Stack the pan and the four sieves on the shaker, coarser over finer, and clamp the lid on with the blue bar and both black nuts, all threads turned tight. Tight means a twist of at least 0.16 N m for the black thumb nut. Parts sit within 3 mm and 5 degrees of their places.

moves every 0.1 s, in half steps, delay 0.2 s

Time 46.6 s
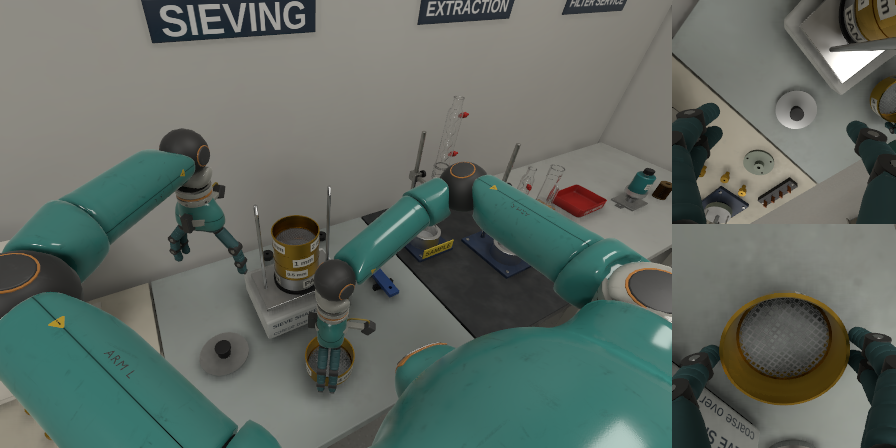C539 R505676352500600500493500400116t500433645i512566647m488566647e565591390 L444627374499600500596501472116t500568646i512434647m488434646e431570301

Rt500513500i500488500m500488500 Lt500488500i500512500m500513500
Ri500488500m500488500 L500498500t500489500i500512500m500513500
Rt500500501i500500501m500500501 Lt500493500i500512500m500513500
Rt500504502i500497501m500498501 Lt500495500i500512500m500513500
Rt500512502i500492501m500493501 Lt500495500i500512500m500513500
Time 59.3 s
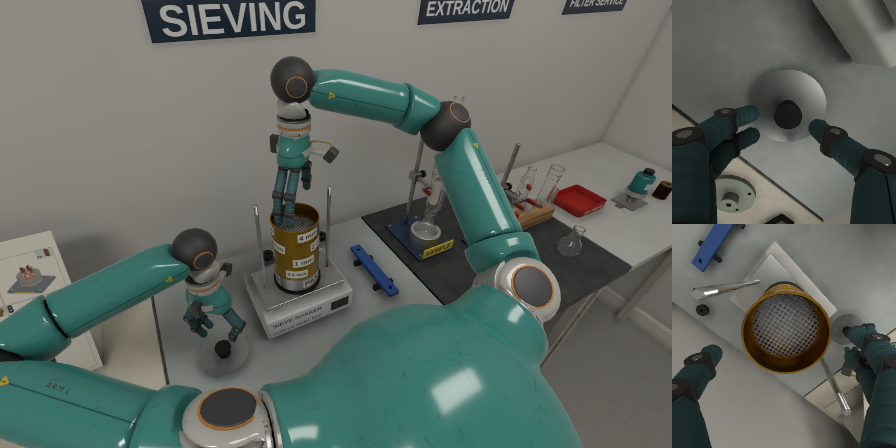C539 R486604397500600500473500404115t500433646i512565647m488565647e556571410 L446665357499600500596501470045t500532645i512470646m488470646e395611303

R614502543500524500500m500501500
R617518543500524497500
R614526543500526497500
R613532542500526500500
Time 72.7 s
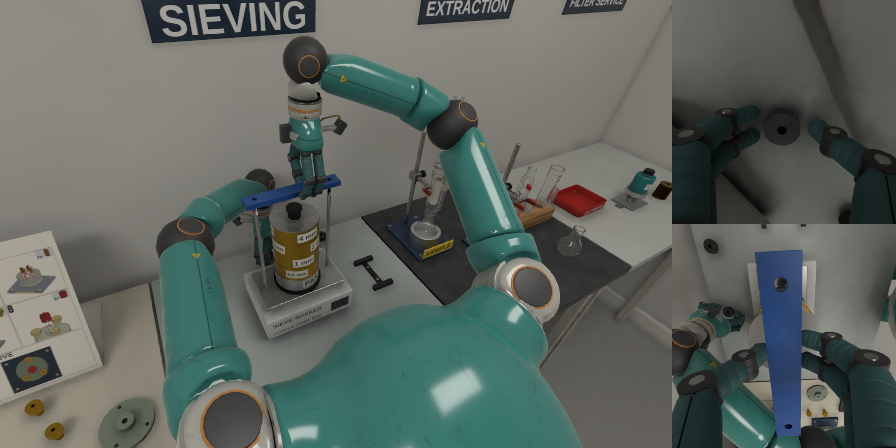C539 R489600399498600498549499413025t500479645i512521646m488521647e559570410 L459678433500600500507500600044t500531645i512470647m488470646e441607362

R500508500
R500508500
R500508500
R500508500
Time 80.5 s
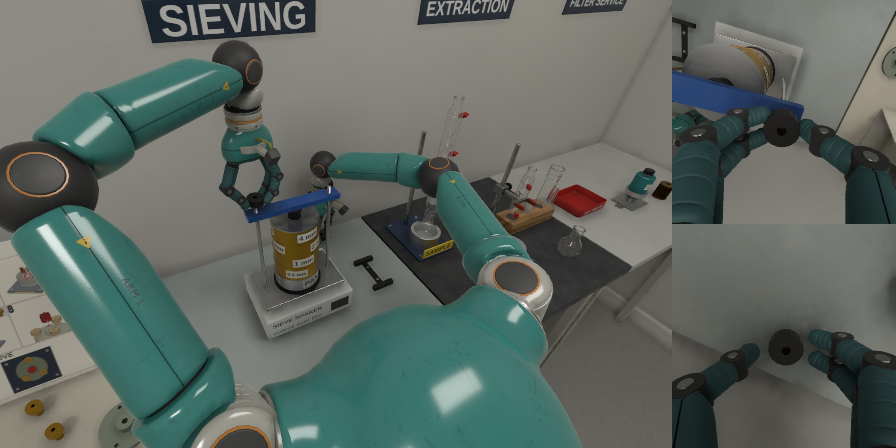C539 R497677455500600500452500412044t500469645i512530646m488530647e564607424 L466598386500600500424500435023t500520645i512480646m488480646e431553322

L501506499
L501504499
L500500500
hold
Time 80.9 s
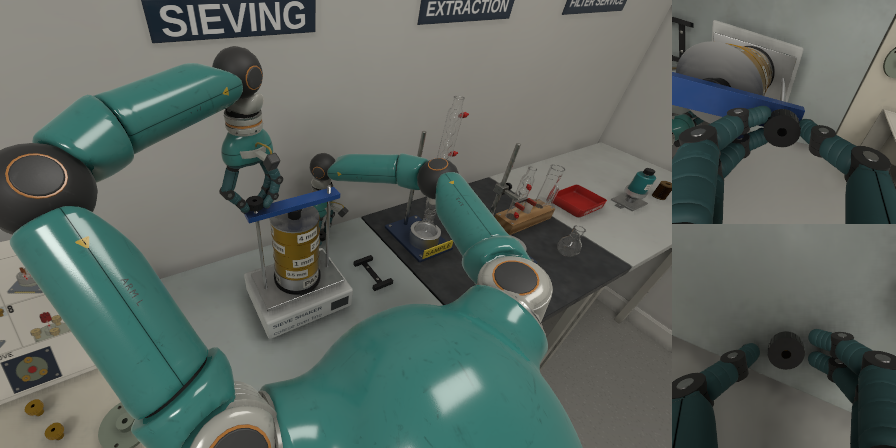C539 R497679455500600500452500412044t500469645i512530646m488530647e564608424 L466600386500600500424500435023t500520645i512481646m488480646e430554322

R500500500 L501500499
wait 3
Rt500505500i500495500m500495500
Rt500512500i500488500m500488500
Rm500488500
Rt500501500i500499500m500498500
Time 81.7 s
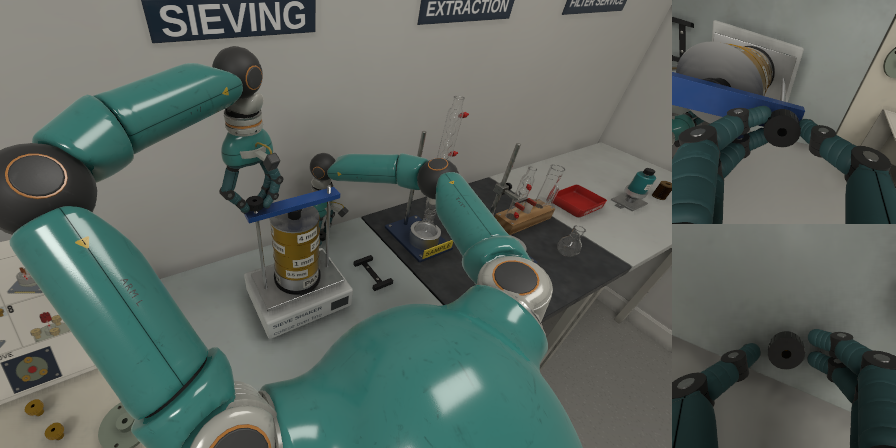C539 R497679455500600500452500412041t500471645i512528646m488528647e564608424 L466600386500600500424500435023t500520645i512481646m488480646e430554322

Rt500505499i500496499m500496499
Rt500510496i500492497m500492497
Rt500516494i500487496m500487496
Rt500514495
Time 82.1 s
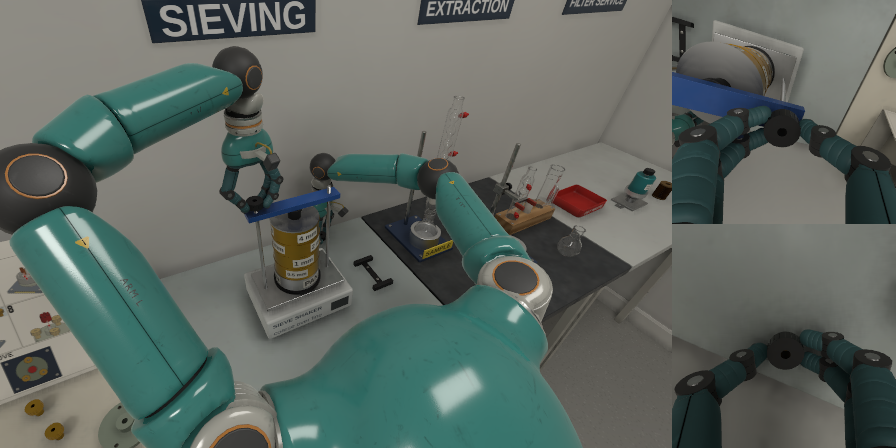C539 R497679455500600500452500412026t500478645i512522646m488521647e564608424 L466600386500600500424500435023t500520645i512481646m488480646e430554322

R500496500500496500500
R500484497500478500500
R501468496500458500500
R502452491500440500500
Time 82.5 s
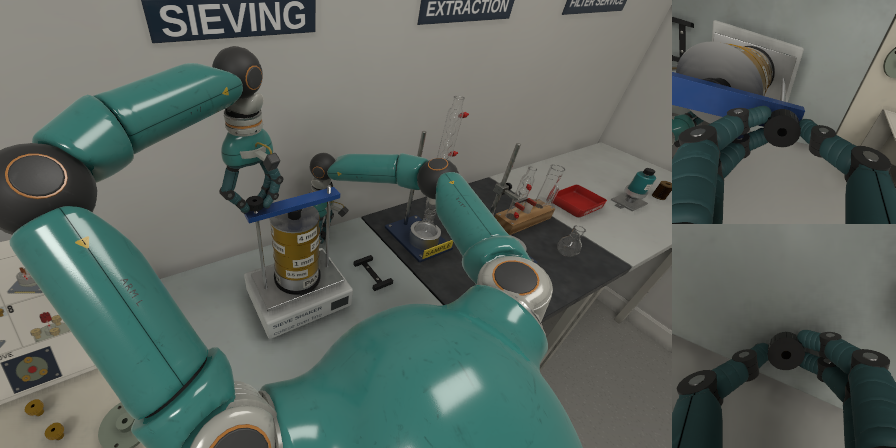C539 R497678455500600500456500410023t500480645i512520646m488520646e564608424 L466600386500600500424500435023t500520645i512481646m488480646e430554322

R502444486500430500500
R502442483500424500500
R502442480500422500500
R502442477501422501500
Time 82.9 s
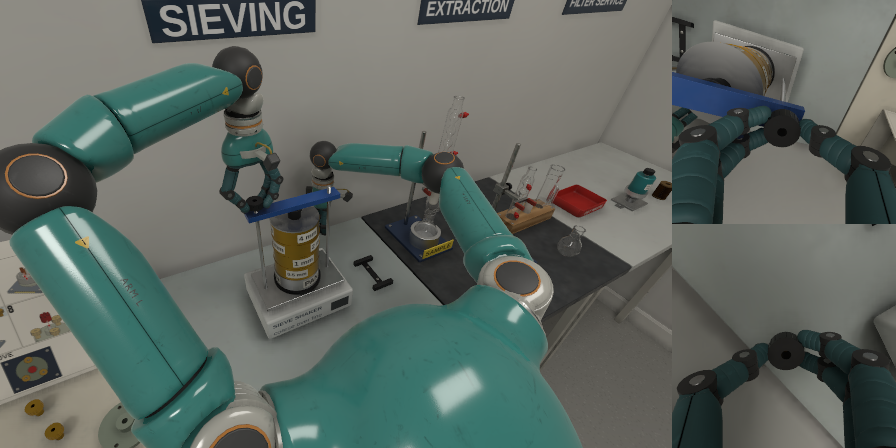C539 R498668453500600500501500400023t500480645i512520646m488520646e566604424 L466600386500600500424500435023t500520645i512481646m488480646e430554322

R503444479501424501500
R503444479500424500500
R503444476500422500500
R503446476500422500500
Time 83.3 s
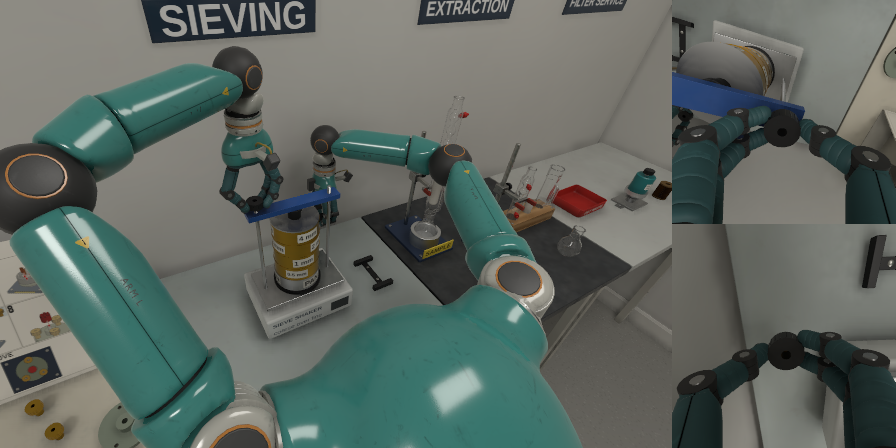C539 R498655448500600500556500417023t500480645i512520646m488520646e569599423 L466600386500600500424500435023t500520645i512481646m488480646e430554322

R503446476500424500500
R503446476500422500500e507472493
R503444476501422501500
R504446474500424500500
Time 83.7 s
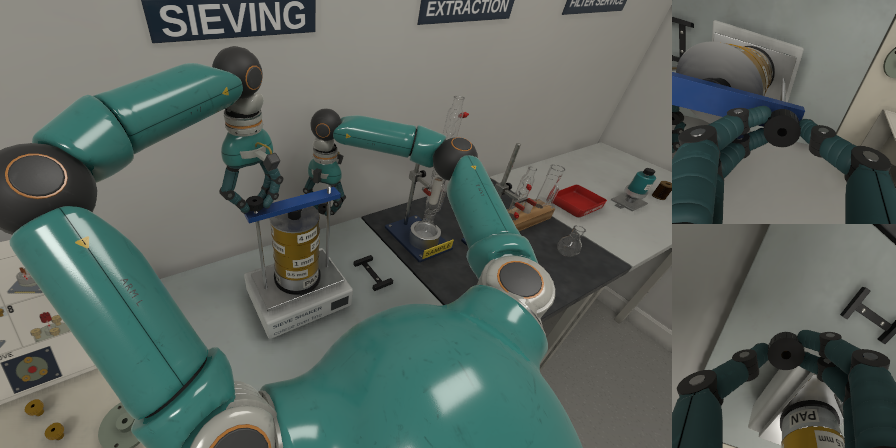C539 R499643443500600500592500462023t500480645i512520646m488520646e570594422 L466600386500600500424500435023t500520645i512481646m488480646e430554322

R504446474500424500500
R503446476500422500500
R503446476500422500500
R503446473500422500500
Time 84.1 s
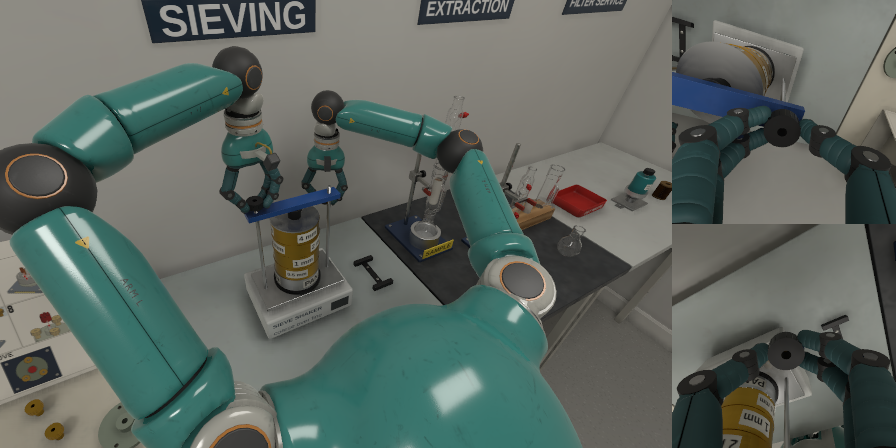C539 R499631438500600500598500519023t500480645i512520646m488520646e571589421 L466600386500600500424500435023t500520645i512481646m488480646e430554322

R503446473501422501500e501464487
R503446476501422501500e501458484
R503444476500424500500e500458482
R504446474500424500500e499456480
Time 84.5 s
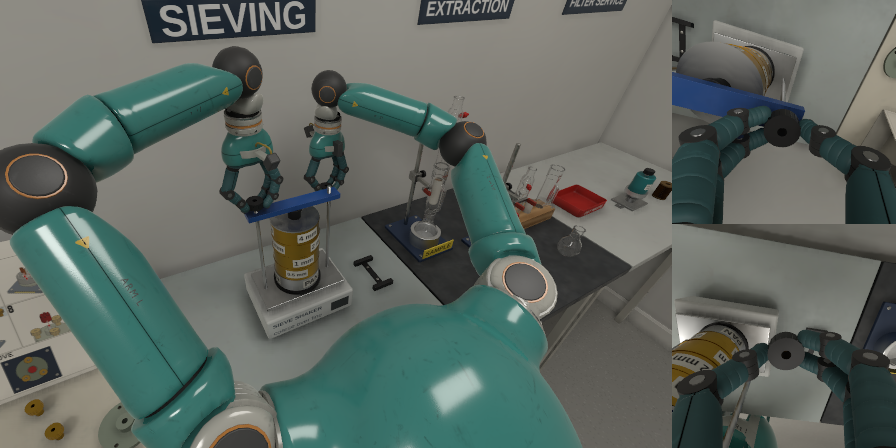C539 R500621433500600500576500566023t500480645i512520646m488520646e571584419 L466600386500600500424500435023t500520645i512481646m488480646e430554322

R503446473500422500500e499460480
R503446476500422500500e498468482
R503446476501422501500e496466480
R504446474501422501500e495474485
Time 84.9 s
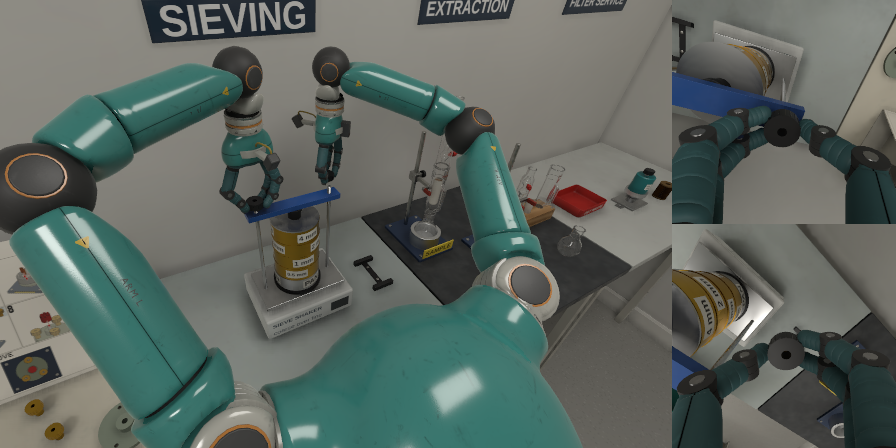C539 R501608427500600500520500598023t500480645i512520646m488520646e570575415 L466600386500600500424500435023t500520645i512481646m488480646e430554322

R503446473500422500500e492478485
R503448473500422500500e493470481
R504448471500424500500e492474482
R504448469501424501500e488482487
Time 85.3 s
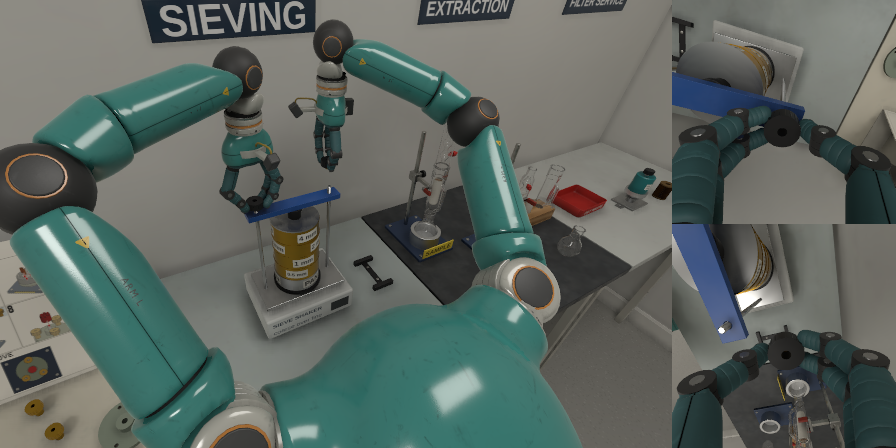C539 R501596421500600500462500592023t500480645i512520646m488520646e569569411 L466600386500600500424500435023t500520645i512481646m488480646e430554322

R504458466501422501500e495482485
R505480464500422500500e502488491
R504506466500426500500
R503526479500434500500
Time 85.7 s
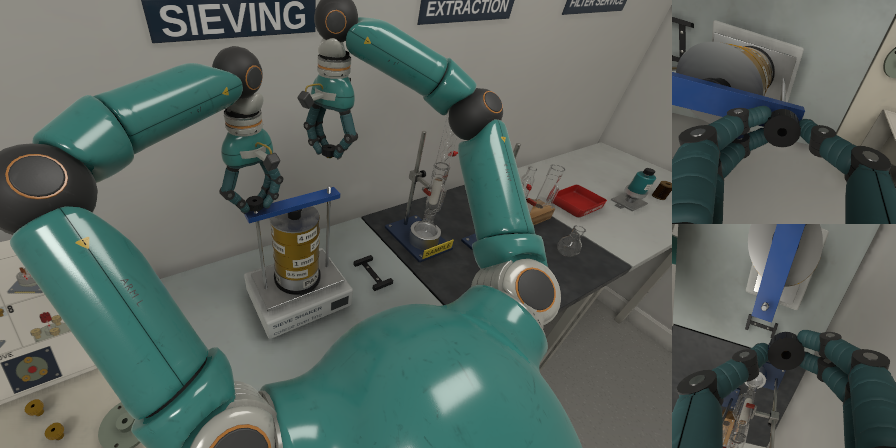C539 R502586414500600500417500556023t500480645i512520646m488520646e568564408 L466600386500600500424500435023t500520645i512481646m488480646e430554322

R502534491500446500500
R501530496500460500500
R500522497500472500500
R500512500500484500500
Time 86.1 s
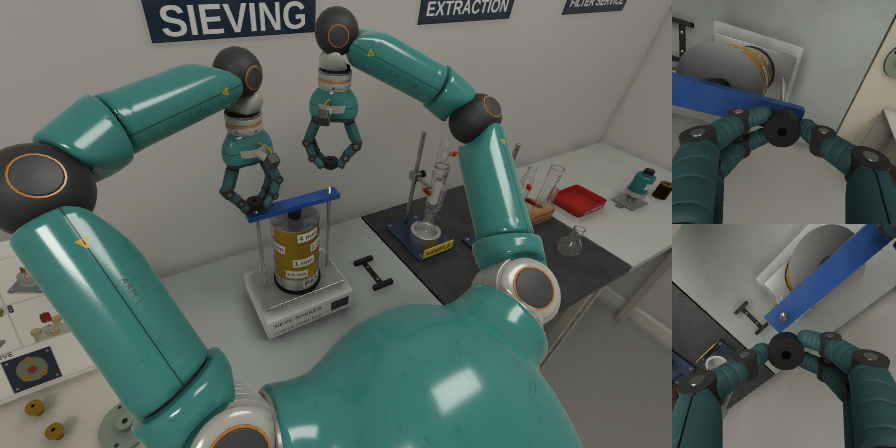C539 R503591410500600500401500513023t500480645i512520646m488520646e569566410 L466600386500600500424500435023t500520645i512481646m488480646e430554322

hold
hold
hold
R501500496
R500502492
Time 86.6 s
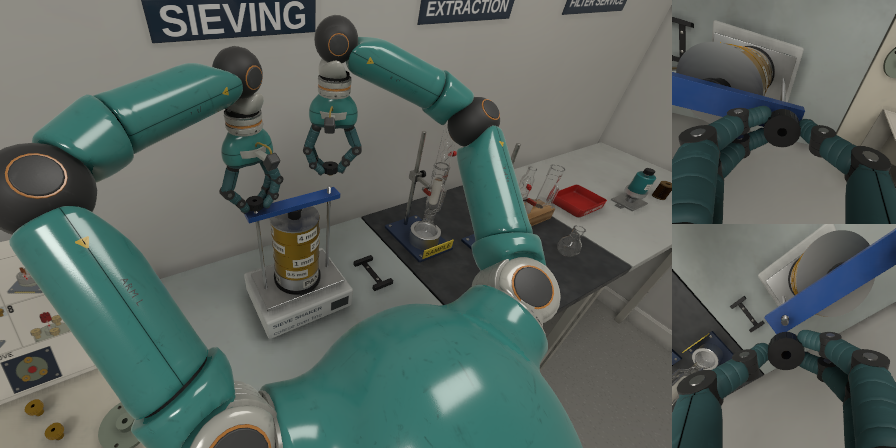C539 R503594410500600500400500503023t500480645i512520646m488520646e570569411 L466600386500600500424500435023t500520645i512481646m488480646e430554322

R499504489
R499504489
R501504490
R501506490
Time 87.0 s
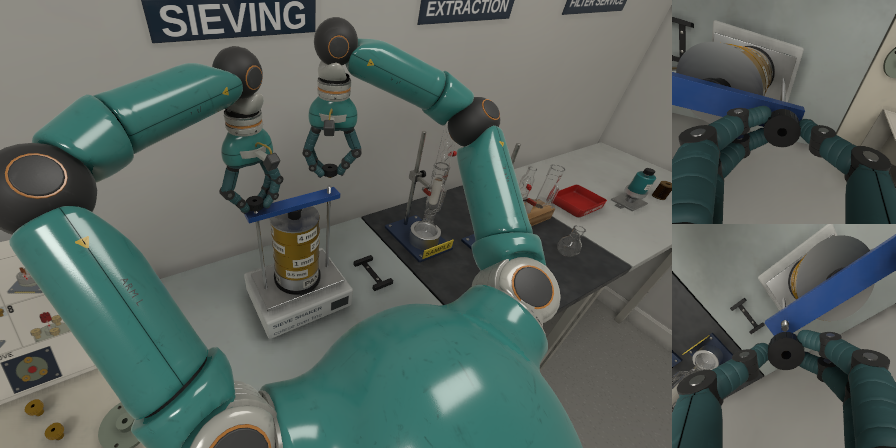C539 R503594408500600500400500503023t500480645i512520646m488520646e570569411 L466600386500600500424500435023t500520645i512481646m488480646e430554322

R501508490e507496498
R500508492
R501508493
R501508496
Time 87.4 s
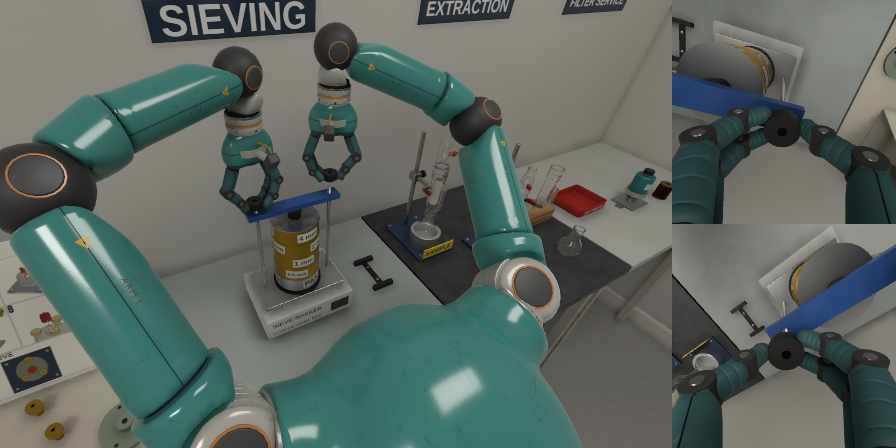C539 R503596406500600500400500503023t500480645i512520646m488520646e570568411 L466600386500600500424500435023t500520645i512481646m488480646e430554322

R499508499
R500508500
R500510500
R500508500
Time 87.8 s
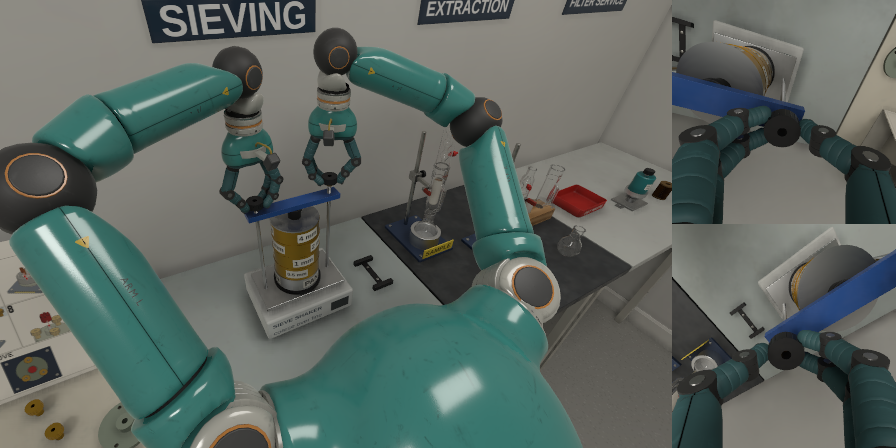C539 R503598406500600500400500503023t500480645i512520646m488520646e571569412 L466600386500600500424500435023t500520645i512481646m488480646e430554322

R500508500
R501510499
R501510499
R501506499
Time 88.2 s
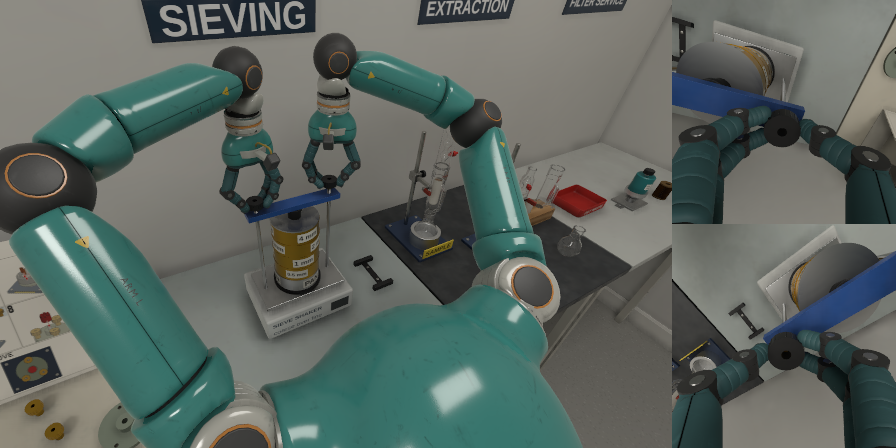C539 R502600406500600500400500503023t500480645i512520646m488520646e571570412 L466600386500600500424500435023t500520645i512481646m488480646e430554322

R501506499
hold
R501498499
R501498499500500500500
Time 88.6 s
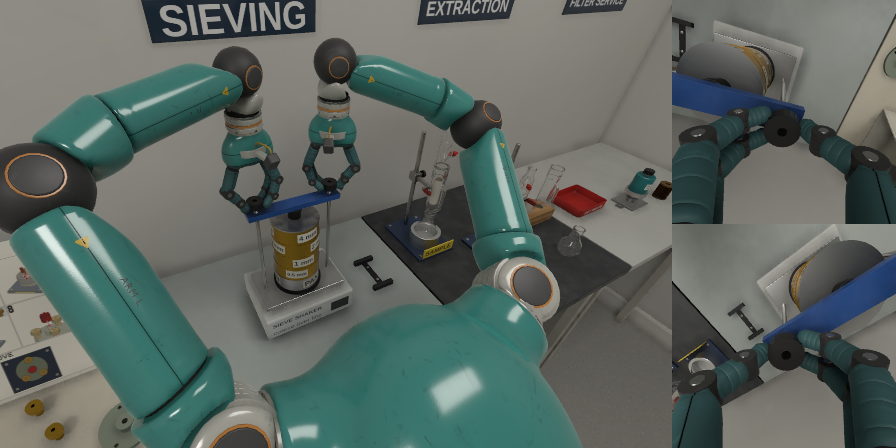C539 R503601406500600500400500503023t500480645i512520646m488520646e572571413 L466600386500600500424500435023t500520645i512481646m488480646e430554322

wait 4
R500498497500546500500 L500500500500548500500
R500500497500594500500 L500500500500594500500
R498500496499612499500e509476487 L501500501500610500500e479538527
R498500496499612499500 L501500501500612500500
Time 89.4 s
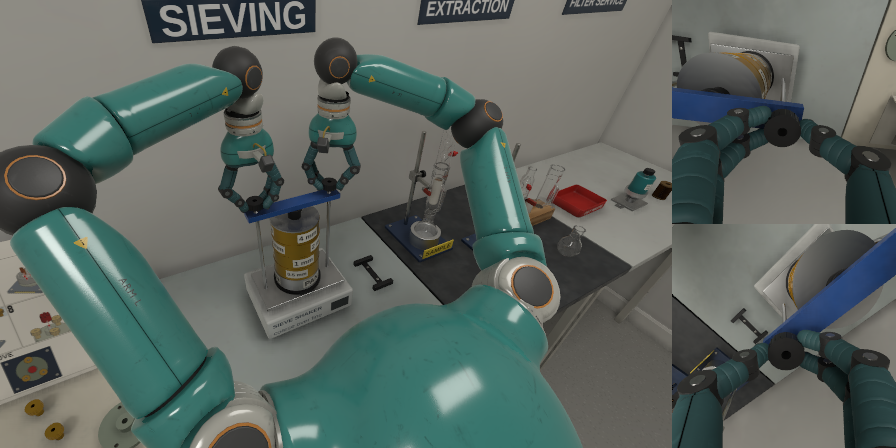C539 R503601406500600500404500526023t500480645i512520646m488520646e572570413 L466600386500600500411500455023t500521645i512481646m488480646e429554322

R498500496499612499500 L501500501500612500500
R498498496497612500500e506476484 L503500500500612500500
R498498496497612500500 L503500500500614500500e495516512
R498500496500612500500 L503500500500614500500
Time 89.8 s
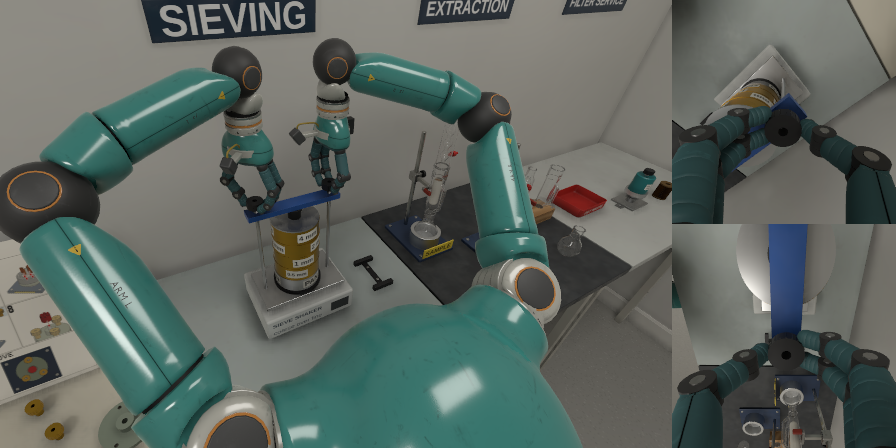C539 R502601406500600500447500585023t500480645i512520646m488520646e573566410 L466600386500600500403500526023t500521645i512481645m488481646e425562327

R497500497500614500500 L504500501500612500500e496514513
R497500497497612500500 L504500501500612500500
R499500499497612500500 L506500500501612501500
R499500499499612499500e500492492 L506500500500614500500
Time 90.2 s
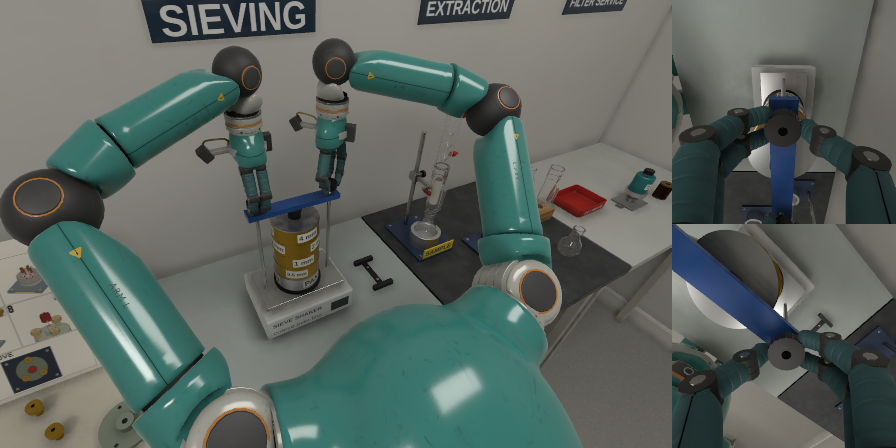C539 R502601405500600500538500592023t500480645i512520646m488520646e575561406 L466600386500600500465500594023t500521645i512481646m488481646e424565330

R499500499499614499500e497502500 L506500500500614500500e499512510
R499500499499614501500 L506500500500614500500e503494497
R500500500499612501500e500500500 L504500498500614500500
R501500499499612499500e497504503 L505500497500612500500e501500501
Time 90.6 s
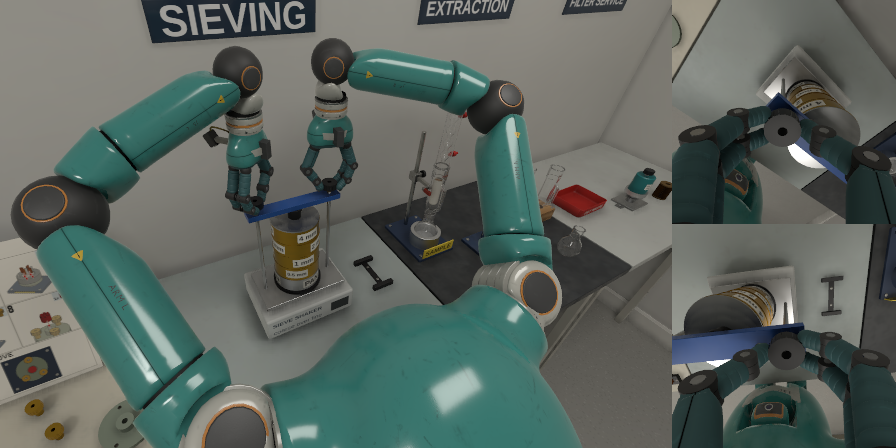C539 R502601406500600500595500532023t500480645i512520646m488520646e575559405 L466600387500600500548500588023t500521645i512481646m488481646e423569333

R500500500499614499500e497504503 L505500497500614500500e500498500
R501500499500612500500e500502503 L505500497500612500500e500496497
R501500499499612501500 L503500497500612500500e499500499
R501500499497612500500e501500499 L503500497500614500500e499498499
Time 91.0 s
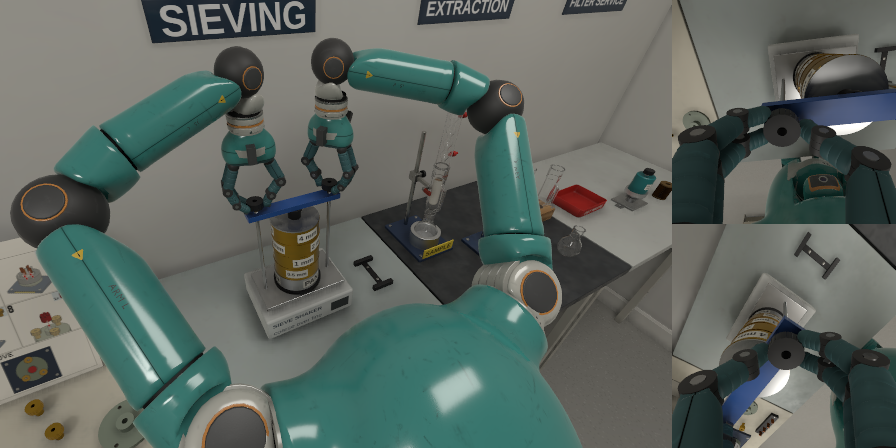C539 R502601406500600500587500450023t500480645i512520646m488520646e575559405 L466600386500600500597500522023t500520645i512480646m488480646e423569332

R501500499499612499500 L503500497500612500500e499502499
R501500499499612499500e500504503 L503500497500612500500e500500497
R501500499500614500500 L503500497500614500500e499500499
R501500499500614500500e501502501 L503500497500614500500e500498497
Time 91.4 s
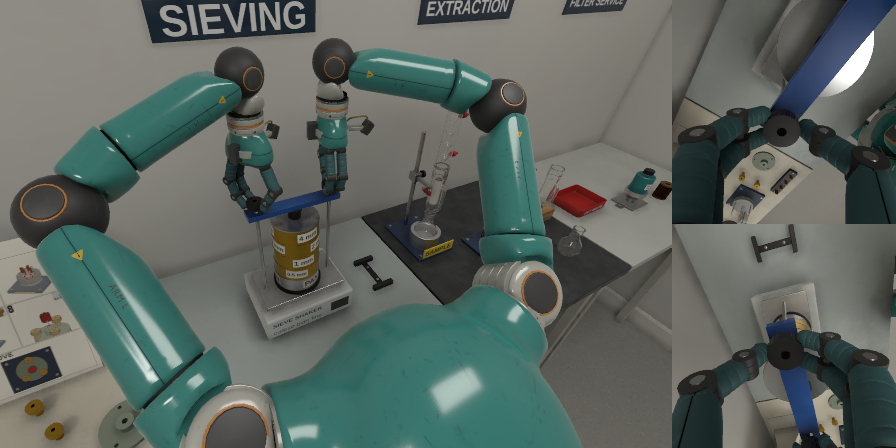C539 R502601406500600500520500402023t500479645i512519646m488519646e575558404 L466600386500600500581500442023t500520645i512480646m488480646e423569332

R501500496499612499500 L501500499500614500500e499500499
R503500497497612500500 L501500499500612500500
R501500496499612499500 L501500499500612500500
R501500496499604499500 L501500499500604500500e498516511
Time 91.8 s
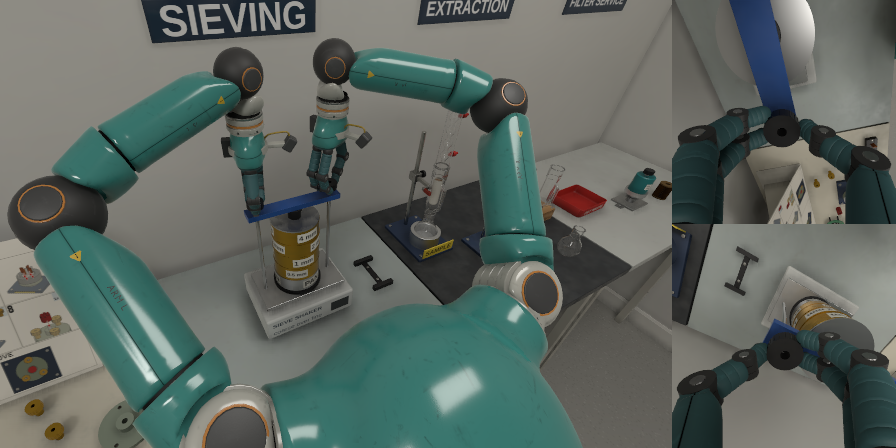C539 R502601406500600500440500420023t500479645i512519646m488519646e575558404 L466600386500600501510501400023t500520645i512481646m488480646e423569332

R500500497500566500500 L501500499500566500500
L503500500500524500500
R500500497499504501500
hold
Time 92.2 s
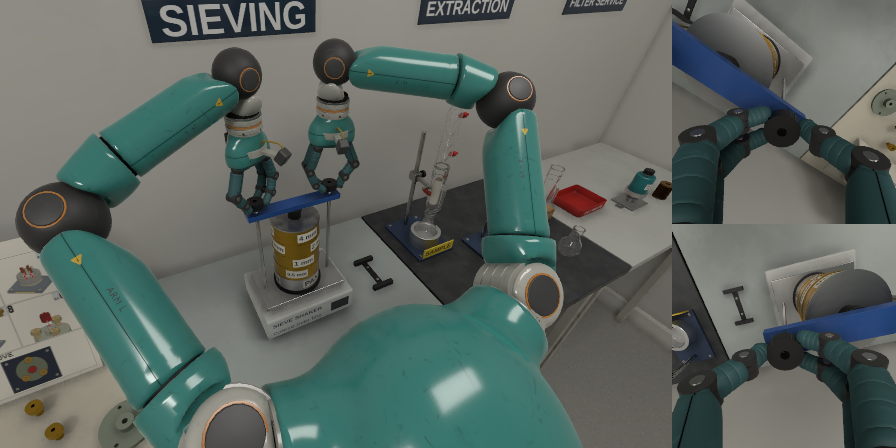C539 R503601406500600500405500469023t500479645i512519646m488519646e576554401 L466601386500600501451501413023t500520645i512481646m488480646e422572334

hold
R500500500500500500500
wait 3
R500500497500496500500t500512496i500492498m500491497 L504500498500498500500t500489497i500510497m500508498
R500500497500492500500t500505498i500497499m500496499 L504500498500494500500t500495499i500504499m500503499
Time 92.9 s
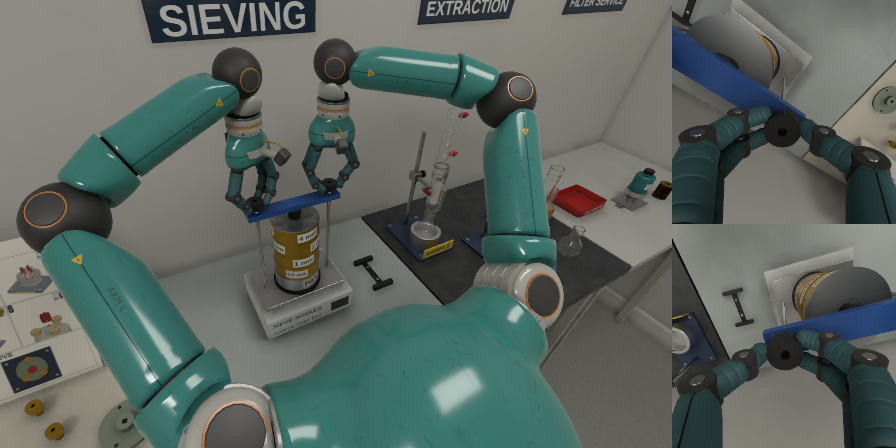C539 R503601406500600500405500470023t500479645i512519646m488519646e576554401 L466601386500600501451501413023t500521645i512481646m488480646e422573334

R500500497500488500500t500499500i500501500m500501500 L503500500500488500500t500501500i500499500m500499500
R500500497500478500500t500498500i500502500m500502500 L503500497499478499500t500502500i500498500m500498500
R500500497500442500500t500497500i500503500m500503500 L503500497499444499500t500503500i500497500m500497500
R500500500501404501500t500497500i500504500m500504500e496532529 L501500499500408500500i500497500m500497500
